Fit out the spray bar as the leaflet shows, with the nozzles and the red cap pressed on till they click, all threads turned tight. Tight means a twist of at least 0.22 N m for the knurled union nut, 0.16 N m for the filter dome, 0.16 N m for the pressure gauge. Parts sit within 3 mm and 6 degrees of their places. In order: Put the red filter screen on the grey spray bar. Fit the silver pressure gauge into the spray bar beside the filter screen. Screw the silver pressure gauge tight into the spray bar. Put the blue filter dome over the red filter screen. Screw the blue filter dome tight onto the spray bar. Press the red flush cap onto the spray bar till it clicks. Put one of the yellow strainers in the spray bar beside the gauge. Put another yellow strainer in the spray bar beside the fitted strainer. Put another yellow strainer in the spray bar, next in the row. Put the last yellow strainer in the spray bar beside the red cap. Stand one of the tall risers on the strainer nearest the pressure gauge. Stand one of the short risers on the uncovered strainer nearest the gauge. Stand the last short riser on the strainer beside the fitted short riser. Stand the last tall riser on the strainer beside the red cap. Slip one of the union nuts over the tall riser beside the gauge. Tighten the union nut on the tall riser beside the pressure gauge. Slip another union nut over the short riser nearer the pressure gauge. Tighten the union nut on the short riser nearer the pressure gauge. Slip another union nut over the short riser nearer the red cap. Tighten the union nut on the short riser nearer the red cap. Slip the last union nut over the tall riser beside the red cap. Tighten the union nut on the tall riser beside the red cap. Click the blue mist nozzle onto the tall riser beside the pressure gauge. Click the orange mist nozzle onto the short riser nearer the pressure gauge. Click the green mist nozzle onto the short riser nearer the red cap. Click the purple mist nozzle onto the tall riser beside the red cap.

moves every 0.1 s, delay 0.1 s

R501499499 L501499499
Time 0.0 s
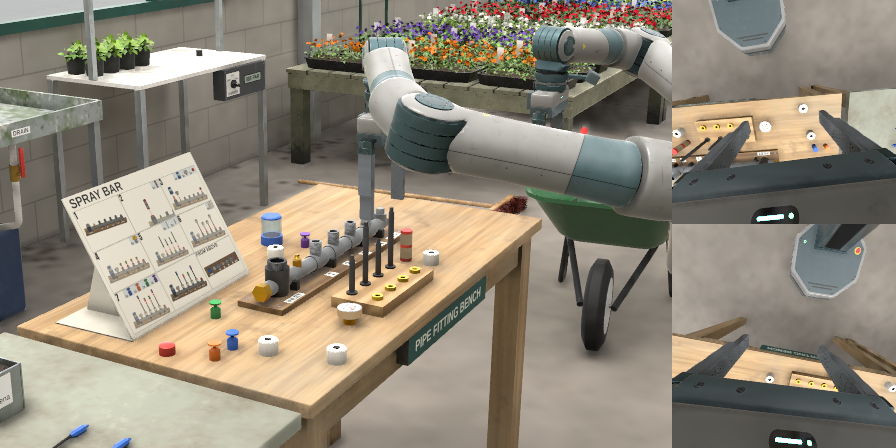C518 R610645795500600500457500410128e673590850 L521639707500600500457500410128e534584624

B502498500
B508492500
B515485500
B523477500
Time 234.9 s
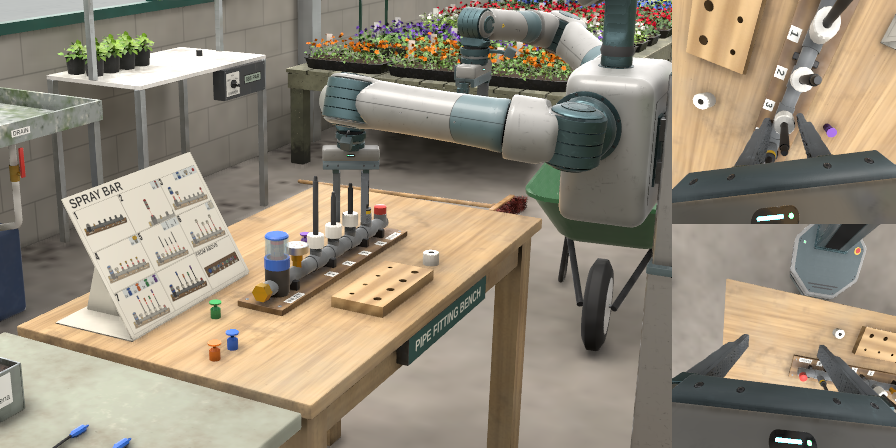C518 R580645878500600500457500410128e643590934 L507687841500600500403500478048e508599758

L501498498500426500500
L501499498500426500500e503491505
L500499499500426500500
L500499499500426500500
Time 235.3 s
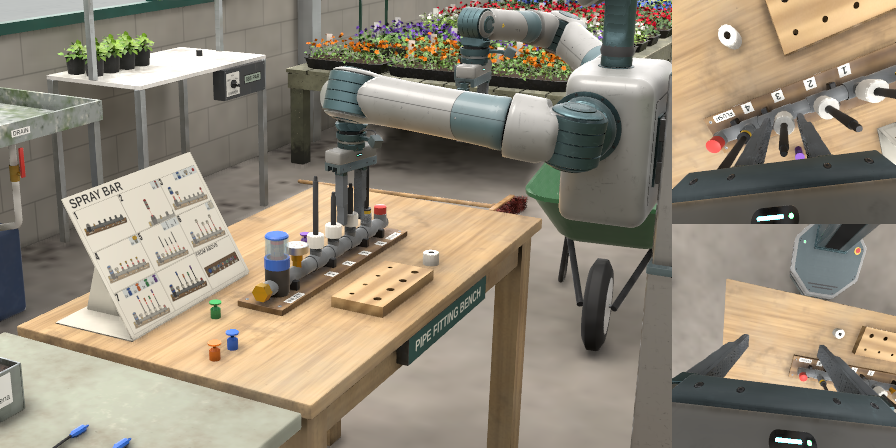C518 R580645878500600500457500410128e643590934 L507687841500600500451500413048e508596759

L500499499500426500500e503492504
L501499499501426500500
L501499499501425500500
L501499498500425500500e504490505
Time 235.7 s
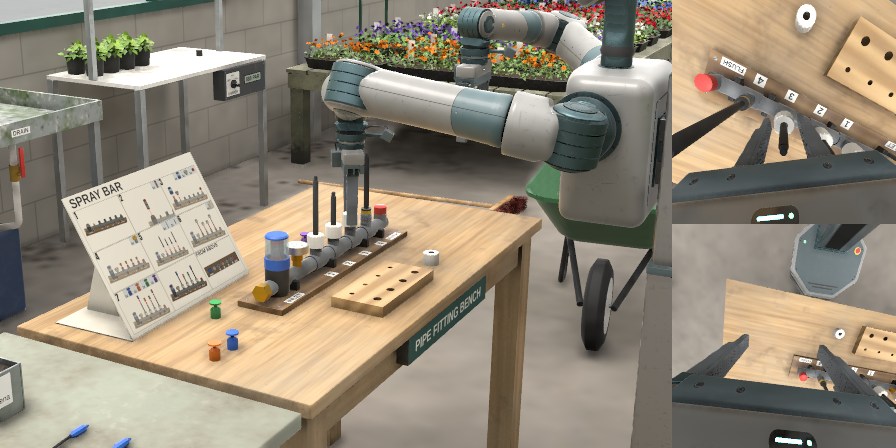C518 R580645878500600500457500410128e643590934 L507687841500600500531500405048e509593760

L500498499500431500500
L500498499500440500500
L501499499500456500460
L501499498500473500460
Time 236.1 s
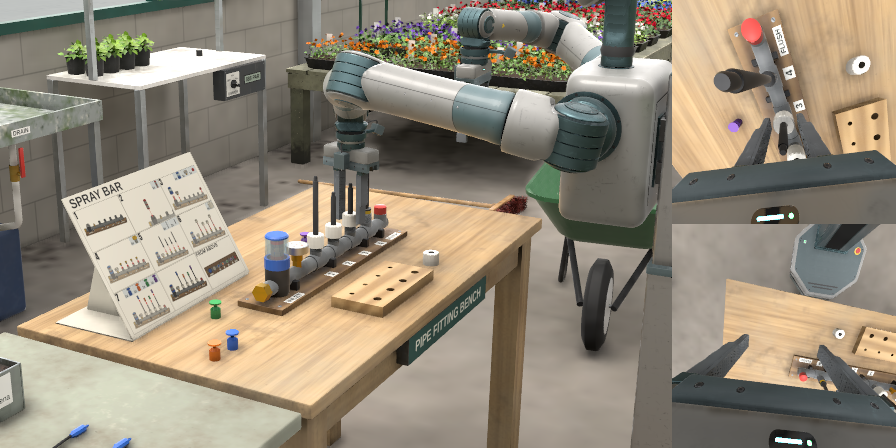C518 R580645878500600500457500410128e643590933 L507687841500600500585500448048e510589761

L500499498500488500460
L501499498500496500490
L501499498500499500490
L501500498500500500490
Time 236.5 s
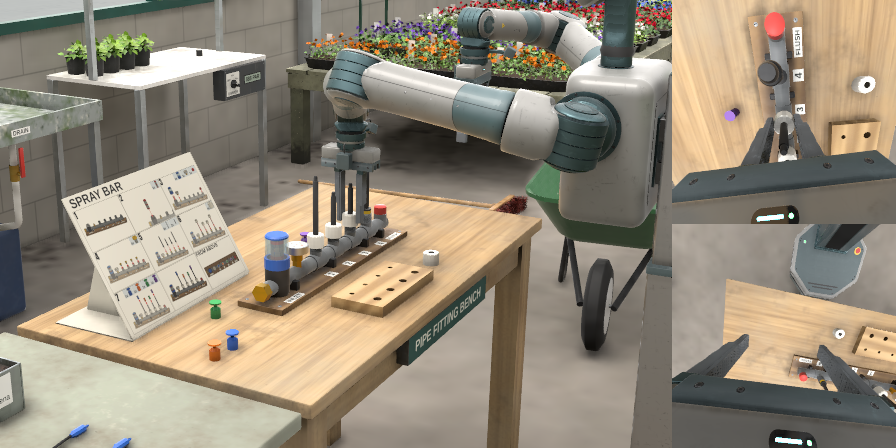C518 R580645878500600500457500410128e643590934 L507687841500600500590500457037e510589761

L501500498500508500500
L501500498500521500500e500503501
L501500498500538500500
L501501498500554500500
L501501498500566500500e497513498
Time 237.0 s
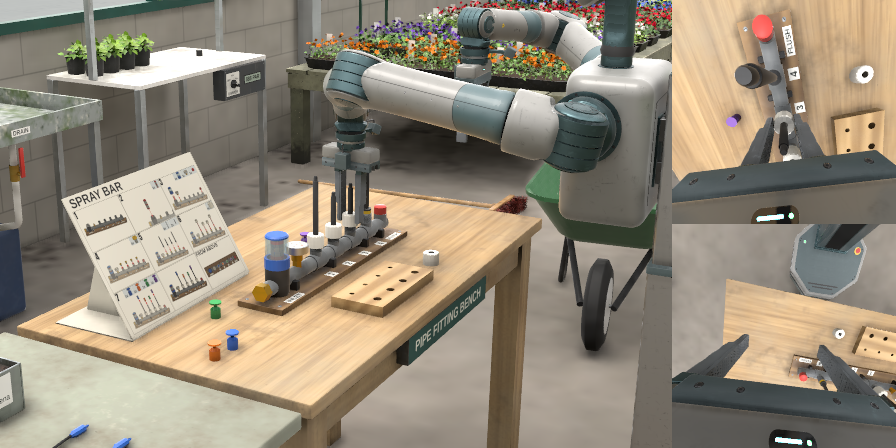C518 R580645878500600500457500410128e643590934 L507687841500600500577500436037e510590761

L501501498500572500500
L501501498500574500500
L501501498500575500500e497515498
L501501498500575500500
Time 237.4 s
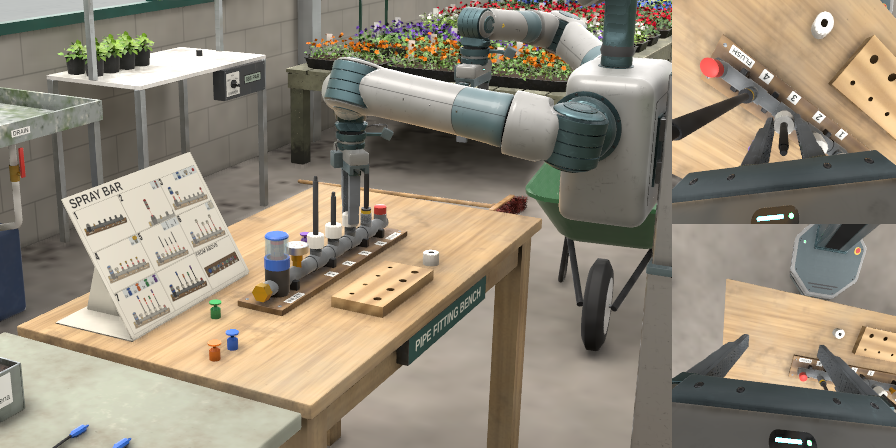C518 R580645878500600500457500410128e643590934 L507687841500600500509500400037e509594759

L501501498500575500500e498512498
L501501498500575500500
L501501498500575500500e499509500
L501501498500575500500
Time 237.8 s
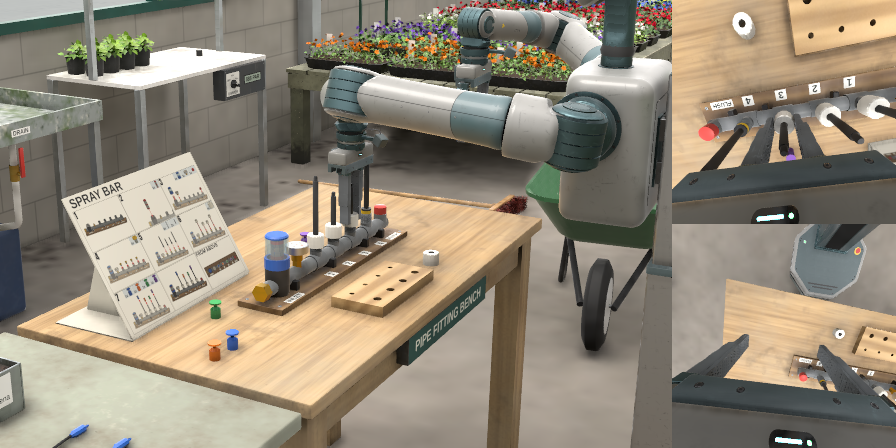C518 R580645878500600500457500410128e643590934 L507687841500600500433500426037e508597758

L501501498500575500500
L501501498500575500500e499510501
L501501498500575500500
L501501498500575500500
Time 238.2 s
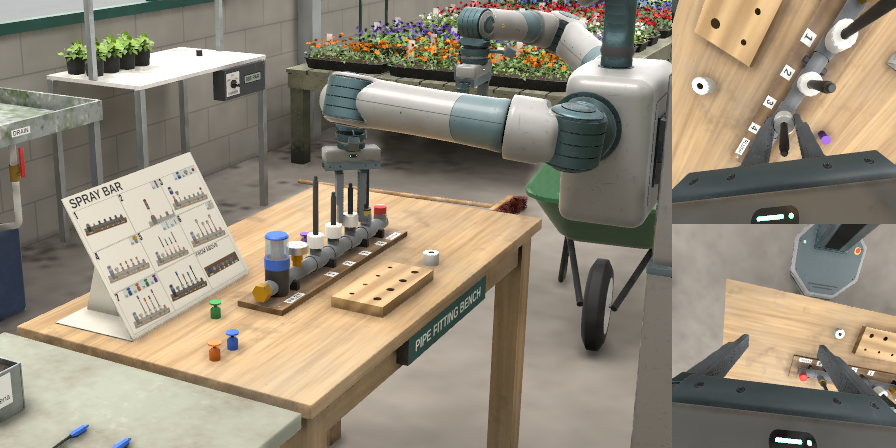C518 R580645878500600500457500410128e643590934 L507688841500600500400500500037e508599758

L501501498500575500500e499509500
L501501498500575500500
L501501498500576500500
L501501498500576500500e500508501
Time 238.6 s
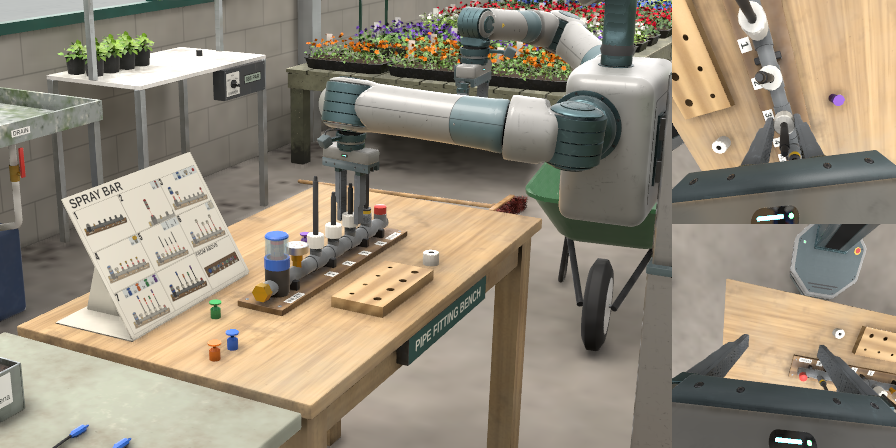C518 R580645878500600500457500410128e643590934 L507688841500600500433500574037e507602757

L501501498500575500500
L502501498500575500500
L502501498500575500500e500508501
L502501498500575500500
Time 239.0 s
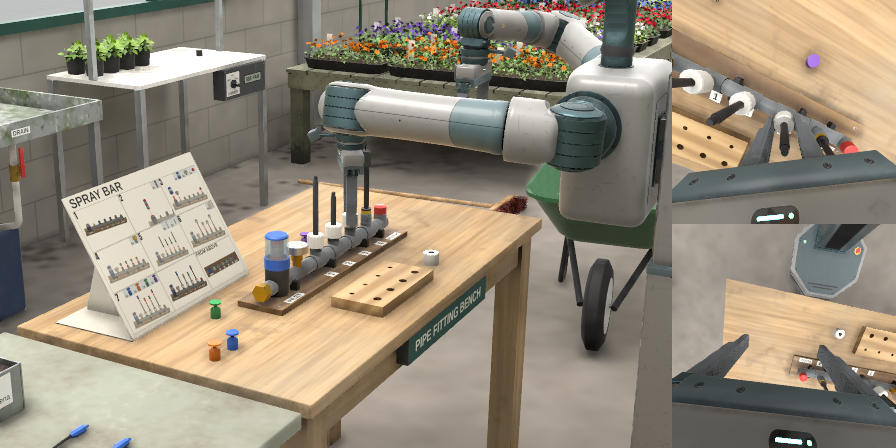C518 R580645878500600500457500410128e643590934 L507688841500600500520500598037e507604757

L502501498500575500500e501504503
L501501498500570500500
L501501498500562500500
L501501498500546500500
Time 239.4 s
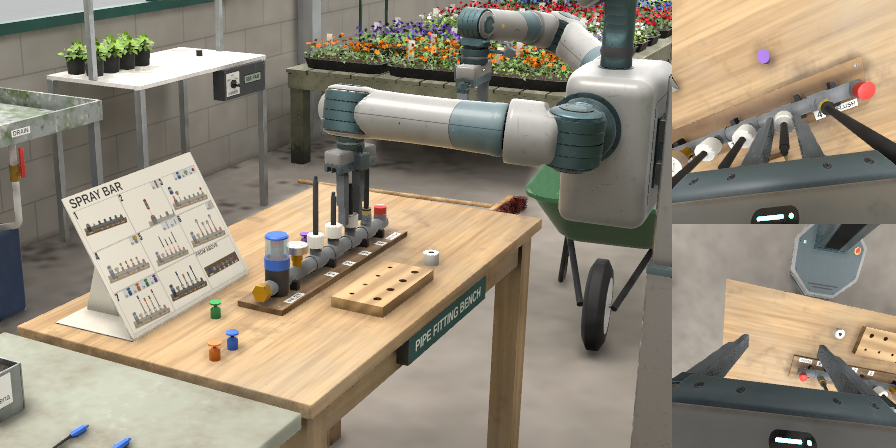C518 R580645878500600500457500410128e643591933 L507688841500600500579500562037e507605757

L501501498500527500500
L501501498500513500500
hold
hold
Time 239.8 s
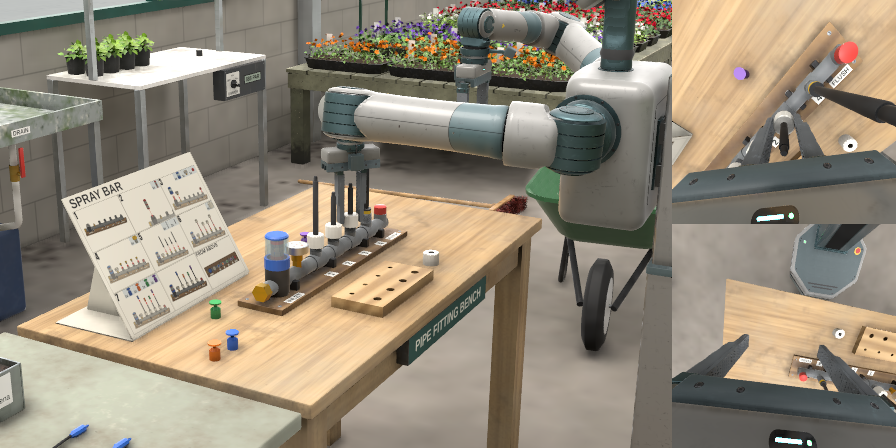C518 R580645878500600500457500410128e643591933 L507688841500600500594500535037e507605757

hold
L501501498500500500512
hold
hold
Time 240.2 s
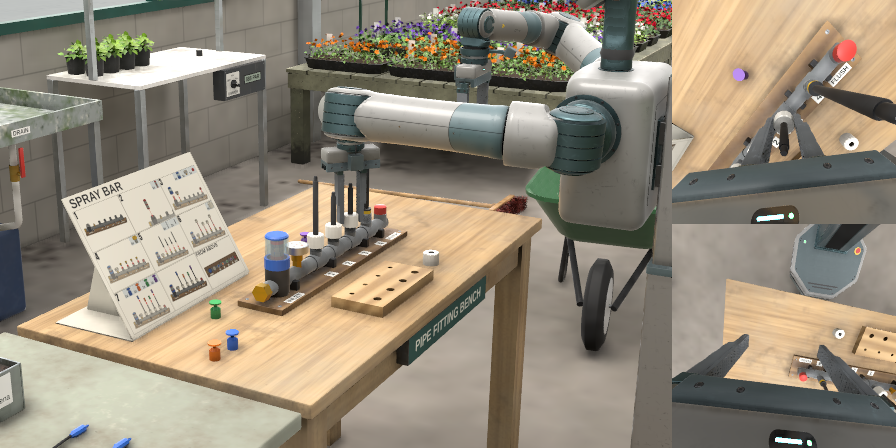C518 R580645878500600500457500410128e643591933 L507688841500600500594500534049e507606757

hold
L501499499500498500500
L501498499500486500500
L501498499500471500500
L500498498500453500500e501497503
